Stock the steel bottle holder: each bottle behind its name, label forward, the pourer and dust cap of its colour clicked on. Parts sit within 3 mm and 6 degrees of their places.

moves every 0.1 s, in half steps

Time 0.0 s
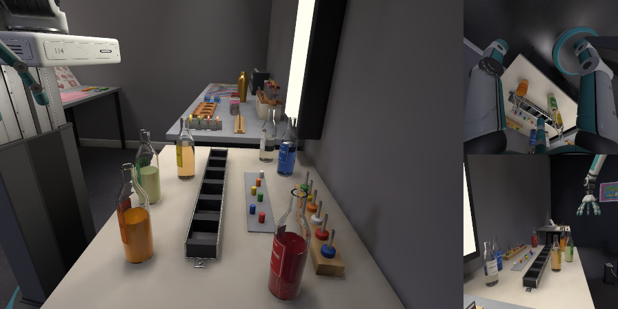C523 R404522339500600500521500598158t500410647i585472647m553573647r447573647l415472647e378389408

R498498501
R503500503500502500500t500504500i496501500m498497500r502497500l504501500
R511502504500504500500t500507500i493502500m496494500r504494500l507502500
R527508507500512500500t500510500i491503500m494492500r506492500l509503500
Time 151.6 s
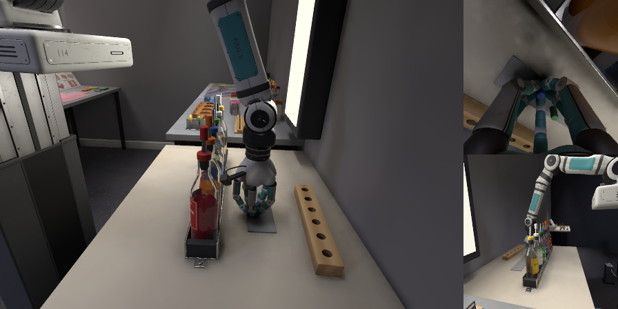C523 R517596386500600500524500597010t500487646i513496646m508510646r492510646l488496646e470443394

R497490499
R497476499
R497448499
R497422499
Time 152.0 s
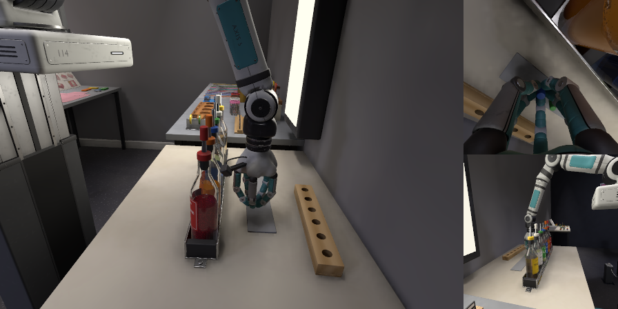C523 R517588386500600500524500597010t500487646i513496646m508510646r492510646l488496646e469438394

R497404499
R497398499
R497396499
R496398500
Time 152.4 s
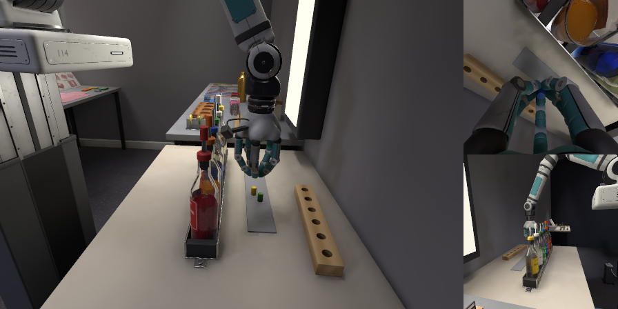C523 R517566386501600500524500597010t500487646i513496646m508510646r492510646l488496646e460421395

R493398503
R487398506
R476400511
R465406516
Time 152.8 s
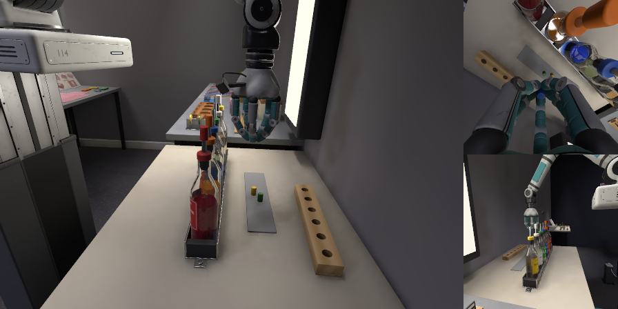C523 R513543388501600500524500597010t500487646i513496646m508510646r492510646l488496646e448406398

R452414524i487503492m491490492r510489491
R439426530
R429442537
R425456539
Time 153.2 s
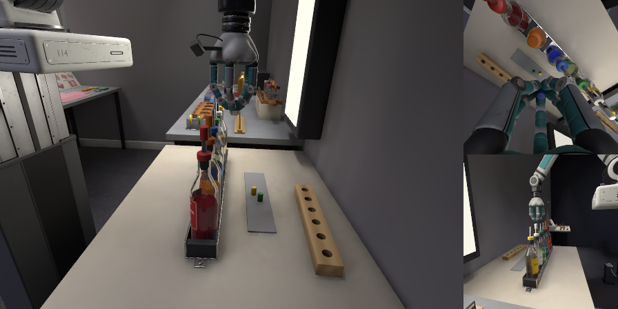C523 R499529396501600500524500597009t500487646i513495646m508510646r493510646l488496646e431393403

R432472533
R446486527
R469498514
R487504506
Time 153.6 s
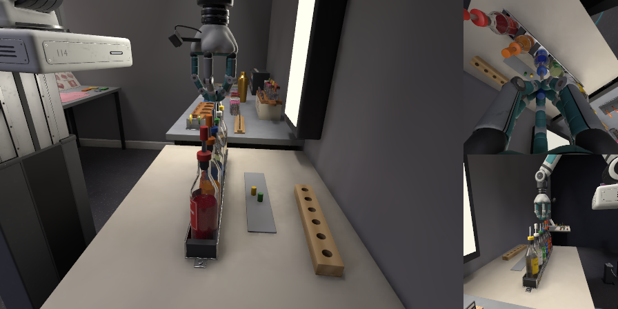C523 R490526401501600500524500597009t500487646i513495646m508510646r493510646l488496646e422388405

hold
hold
R497498497
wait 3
R497500499
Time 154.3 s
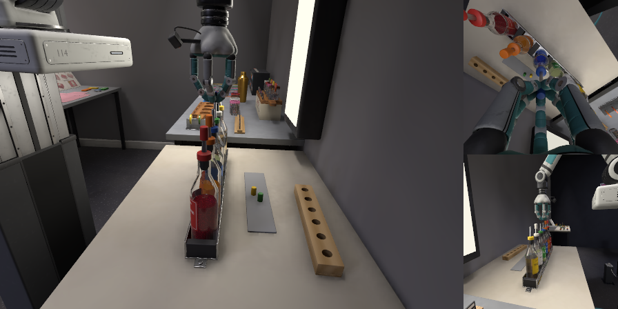C523 R490527401500600500524500597009t500487646i513495646m508510646r493510646l488496646e422388406

R497506497498500501500
R495510498
R496510500
R496508500
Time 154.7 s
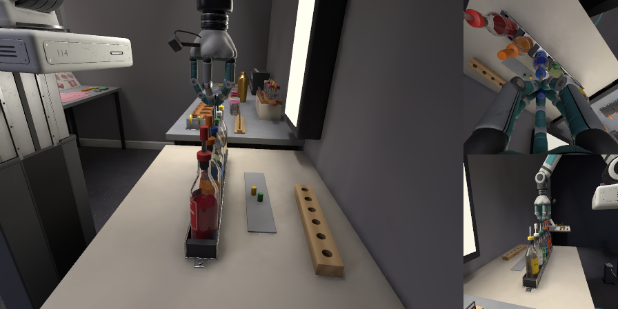C523 R489529401499600499524501597009t500487646i513495646m508510646r493510646l488496646e424388406

R497508497t500510494r510490492l513502492
R497508497
R497510497
R497510499
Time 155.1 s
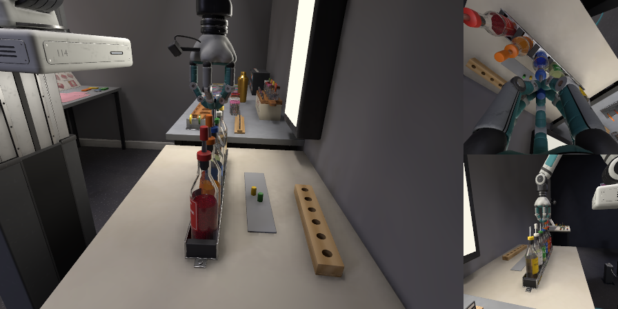C523 R489531401500600500524501597009t500488646i513495646m508510646r493510646l488496646e425389405

R497510499
R497508499
R497508497
R497510497
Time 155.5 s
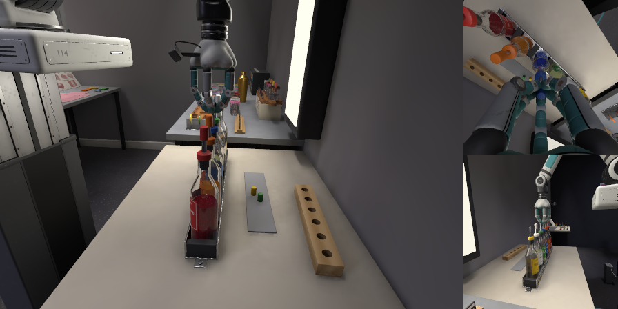C523 R489534401500600499524501597009t500488646i513495646m508510646r493510646l488496646e427390405

R497510499
R497508499
R497508499
R497510497
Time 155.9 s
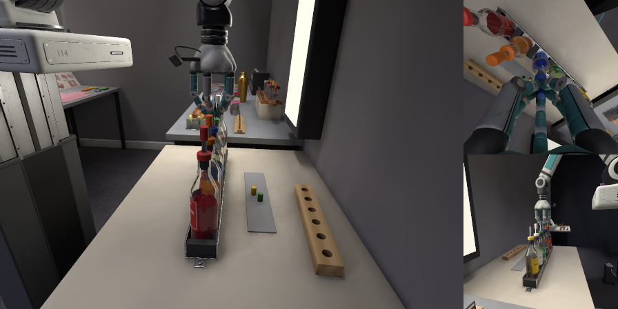C523 R489536401500600499524501597009t500488646i513495646m508510646r493510646l488496646e429391405

R497514497
R497516499
R497520499t500509495i487505492m492489492r509488491l513504492
R497526497
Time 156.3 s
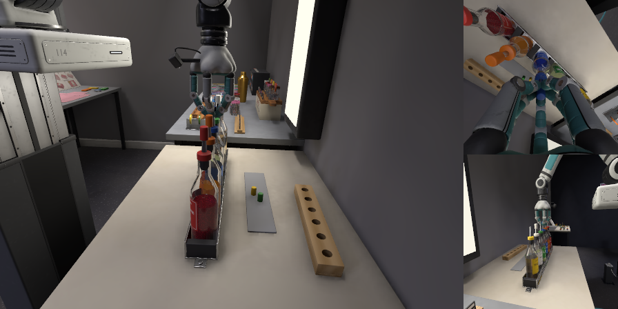C523 R489536401500600499524500597009t500488645i513495645m508510645r493510646l488496645e430391405

R497498499
hold
hold
hold
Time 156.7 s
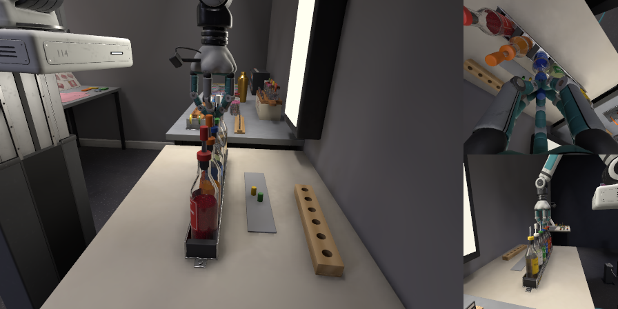C523 R489536401500600499524501597009t500487646i513496645m508510645r493510646l488496645e429391405

hold
hold
R497498497t500505497i493502496m495494496r505494496l507502496
R497494497t500501500i499500500m500499500r500499500l501500500
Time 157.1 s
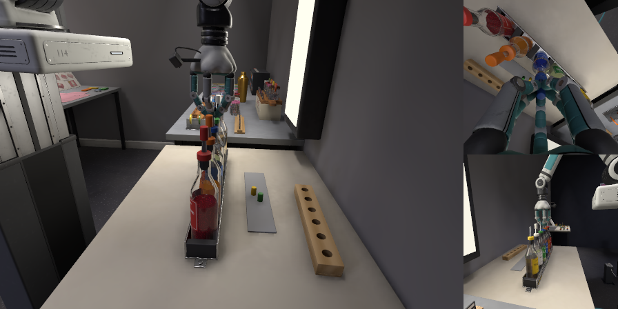C523 R489536401500600499524501597010t500487646i513496645m508510645r493510646l488496645e429391405

R497492499t500499500i501500500m500501500r500501500l499500500
R497490499m500501500r500501500
R497482499t500499499i501500499m500501499r500501499l499500499
R501474497502498499500m501501499
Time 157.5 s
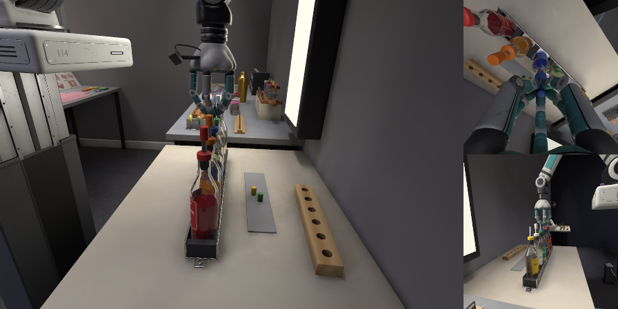C523 R489534401500600499524501597014t500485646i515495646m509512646r492512646l486496646e427390405

R522462499500488500500t500495500i505498500m503504500r497504500l496498500
R547456498500480500500t500490500i510497500m506508500r494508500l491497501
R572486498500476500500i512496501m505508501r494508501l491497501
R587526498500474500500i507498501r495506501l493498501
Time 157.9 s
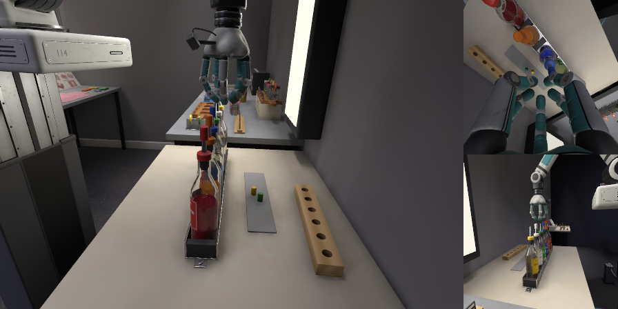C523 R499528401500600500511500599029t500477646i523493646m514518645r487517646l480493646e429391405

R589554497500474500500i502499501
R580568496499474498500r499502500
R563580498501474497500l499499500
R548588500501474497500
